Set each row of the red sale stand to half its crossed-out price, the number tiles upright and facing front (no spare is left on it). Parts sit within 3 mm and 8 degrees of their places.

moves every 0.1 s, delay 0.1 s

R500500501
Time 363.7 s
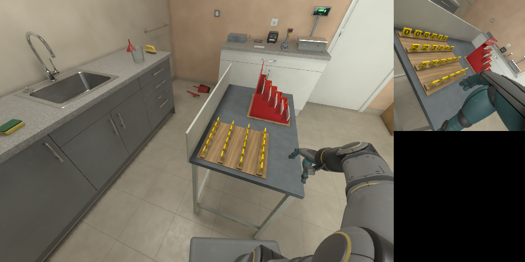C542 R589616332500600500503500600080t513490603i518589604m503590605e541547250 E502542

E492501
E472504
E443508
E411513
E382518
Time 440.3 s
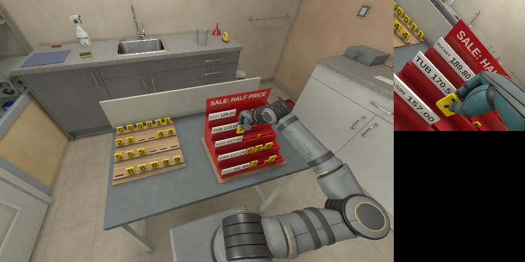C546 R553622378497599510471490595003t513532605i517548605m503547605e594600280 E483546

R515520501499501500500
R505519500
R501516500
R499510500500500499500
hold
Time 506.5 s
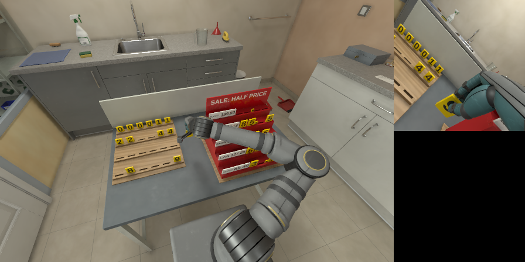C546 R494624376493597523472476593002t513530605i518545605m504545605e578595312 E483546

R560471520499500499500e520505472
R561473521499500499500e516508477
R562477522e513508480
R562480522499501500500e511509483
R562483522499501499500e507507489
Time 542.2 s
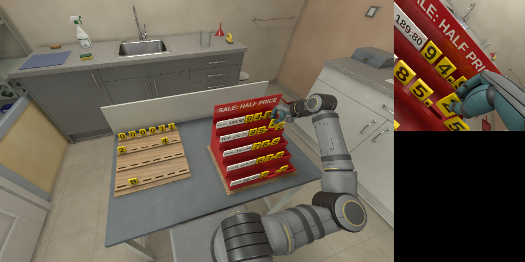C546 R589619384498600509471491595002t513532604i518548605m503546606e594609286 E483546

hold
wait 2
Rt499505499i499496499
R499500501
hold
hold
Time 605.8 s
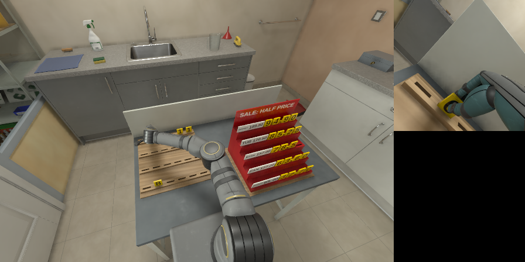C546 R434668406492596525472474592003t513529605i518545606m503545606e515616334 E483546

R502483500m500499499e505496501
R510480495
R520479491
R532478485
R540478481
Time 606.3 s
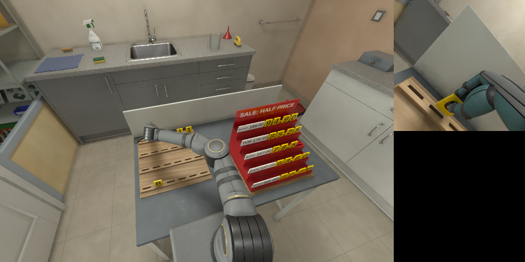C546 R437662404492596525472473592003t513530605i518545605m503546605e520613335 E483546

R548479477e556484499
R553479475499500499500e559485494
R557480473e560486489
R560480472e563485482
R561481471498500500500e562485476
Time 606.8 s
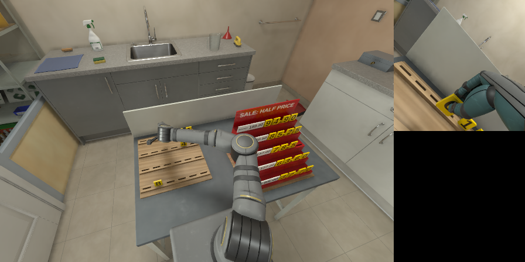C546 R456653395492596525472473592003t513530605i518545605m503546605e544606334 E483546

R562482471e560486470
R561482471498500499500t502506498e557487465
R562483471498500499500e554489459
R562483472e553490452
R562484472e549492446
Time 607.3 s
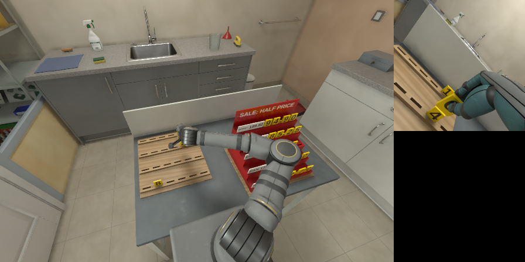C546 R483645383492597524472475593002t513531605i518545605m503546605e570600321 E483546

R562484473498500499500e545493440
R563484473e540497434
R563484475498500499500e534500430
R564484476498500500500e527505427
R564485478498500500500e519507427
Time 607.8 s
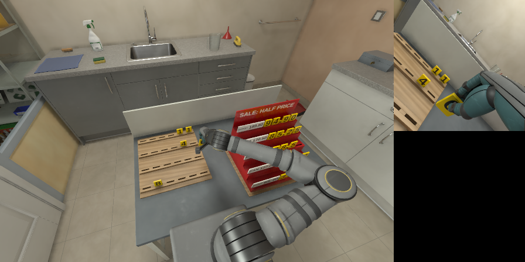C546 R510638371493597522472477593002t514531604i518546605m503546605e590598295 E483546

R565485480498500500500e512510429
R565486482e505513435
R566486485498500499500e501517444
R567487490e498518455
R568489494e496517467
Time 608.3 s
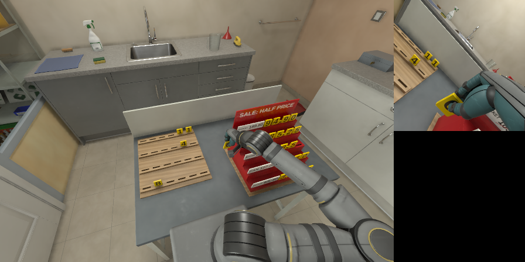C546 R538632362494598520472479594002t514531604i518546605m503546605e595604265 E483546

R569490499499500499500
R569491502498500499500e499514490
R569492506e501511500
R568494509e502508506
R568496512499500499500e503504512
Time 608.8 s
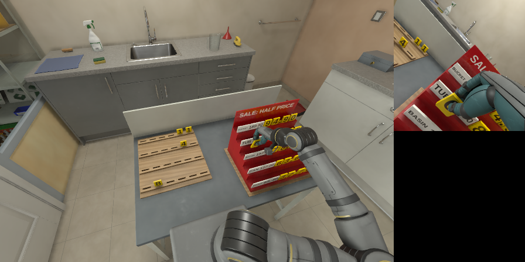C546 R568628361494598518471481594002t514531604i518546605m503546605e594611256 E483546

R567496513499500499500e504501518
R567497515e504500525
R567498516499500499500e504498528
R565500517e503497532
R563502517e502495536
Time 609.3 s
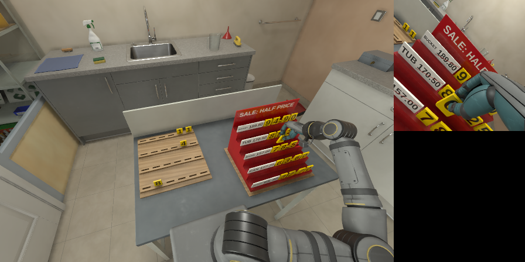C546 R598626367494598517471482594002t514531604i518546605m503546605e595611264 E483546

R558505517499501499500
R553508516
R544512515
R535515514
R521519511499500498500
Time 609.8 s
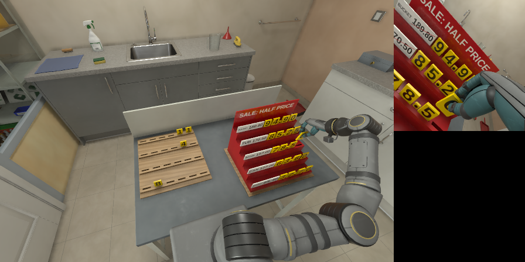C546 R623629374494599516471483594002t514531604i518546605m503546605e595609280 E483546

R510522509
R503521505
R500517503
R499510501
Rt500506498
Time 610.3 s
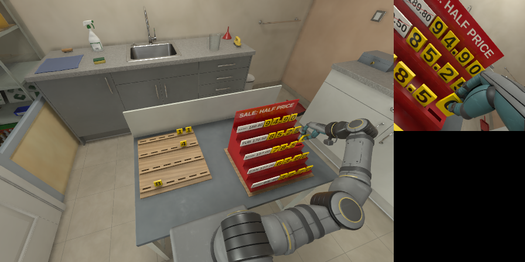C546 R629638377495599515471485594002t514531604i518546605m503546605e593611286 E483546

hold
hold
R499506501498501497500
R499511502497501495500e500506499
R499514502497501495500
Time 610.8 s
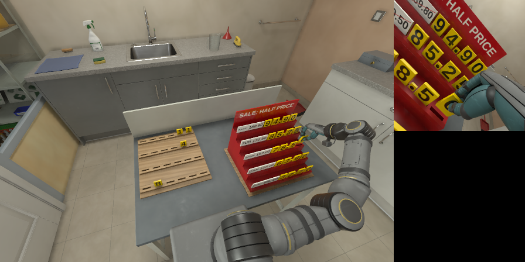C546 R629639377496599514471485594002t513531604i518546605m503546605e593611286 E483546

R499513501
R500511501
R500511500
hold
R499504500
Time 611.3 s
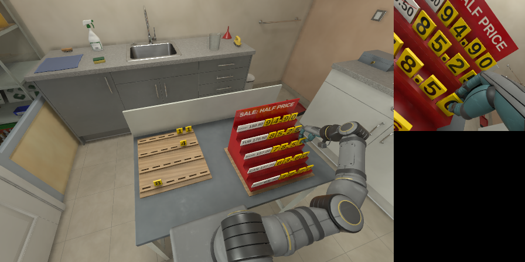C546 R629644377501599512471489595002t513531604i518546605m503546605e594613285 E483546

hold
hold
hold
R499500501t500504499i500497500
Rt500501500i500499500m500499500
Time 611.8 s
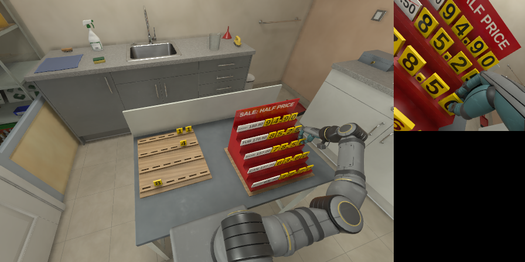C546 R629645377501599512471489595002t513531604i518546606m503546605e594614285 E483546

Rt500499500i500500499m500501500
Rt500499500i500501499m500502500
R500499500t500498500i500503500m500503500
R500498500t500498500i500503500m500503500
R500495499t500495500i500507500m500506500
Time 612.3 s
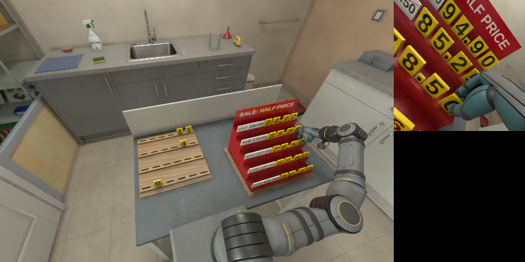C546 R629645377501599512471489595007t513529605i518548605m503549605e594614285 E483546

R499492499t500497500
R499487499
R500482499t500499500
R501478494
R503476488
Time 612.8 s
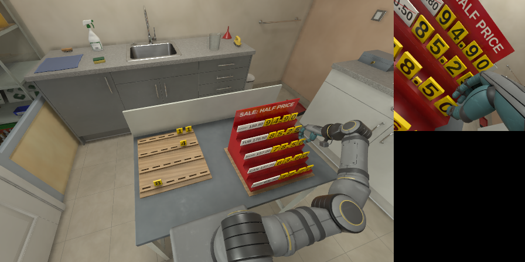C546 R629640376501599512471489595016t513525605i518554605m503554605e594612285 E483546

R505475482
R506476478
R506479479
R506482481e501496489
R503488488
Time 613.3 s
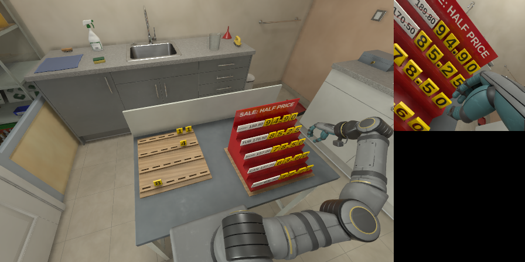C546 R631630368501599512471489595017t513525605i518554605m503554605e595607280 E483546

hold
hold
hold
hold
hold
R502496493t500497500i500503500m500503500
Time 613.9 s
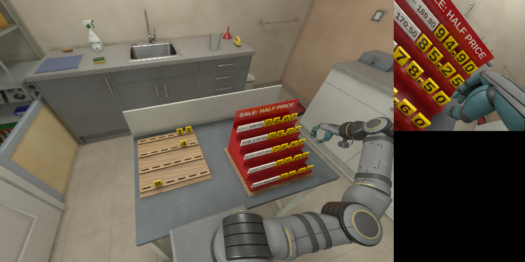C546 R632628366501599512471489595017t513525605i518554605m503554605e595607278 E483546

R504491484t500491500i500509500m500509500
R507485474t500486500i500514500m500514500
R509482469t500483500i500517500m500517500
R510481467t500481500i500518500m500518500
R509481467t500481500i499518500m500518500
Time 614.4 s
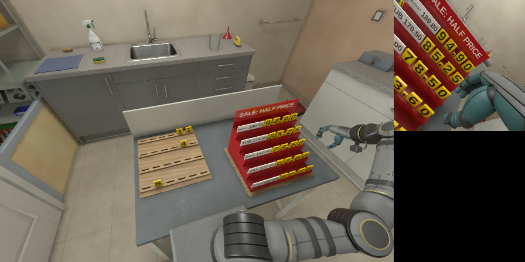C546 R635624357501599512471489595048t513510605i518570606m503570606e595606274 E483546

R508483470t500483498i500516498m500516499e500497487
R507486475e499497489
R505491484e500499495
Re500499498
Ri500503499
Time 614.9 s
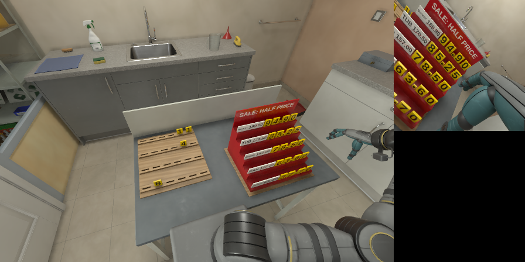C546 R638618346501599512471489595080t513490603i518586605m503589605e595604268 E483546

hold
hold
hold
hold
hold
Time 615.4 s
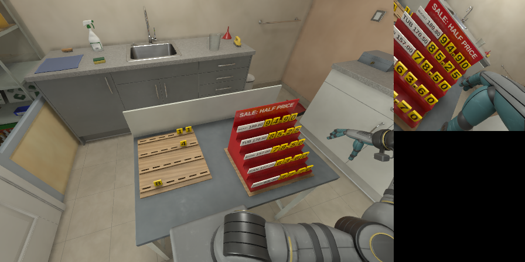C546 R638617346501599512471489595080t513490603i518588605m503589605e595604268 E483546

hold
hold
hold
hold
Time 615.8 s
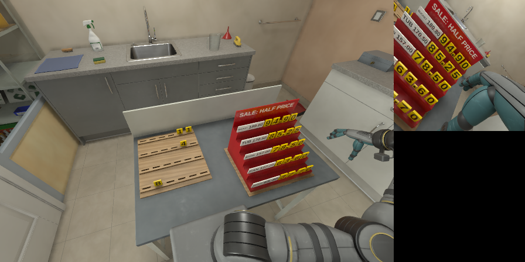C546 R638618346501599512471489595080t513490603i518588605m503589605e595604268 E483546

hold
hold
hold
hold
hold
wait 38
done
